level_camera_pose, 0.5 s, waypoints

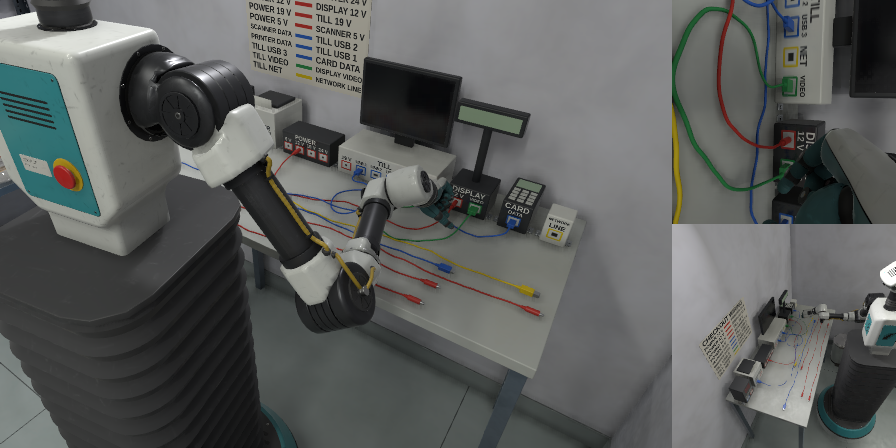R 280 619 881, 69 72 2, -3 0 100, 15, tips 15 26 124, 15 68 126, 7 44 74, -10 40 66, -21 40 59. Base. Camera 695, 2 59 81, 100 -3 0
R570655470569572502497500600015t500500500i500500500m500500500r500500500l500500500 B500500500

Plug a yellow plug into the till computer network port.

R601660431558572462555500583014l499500499
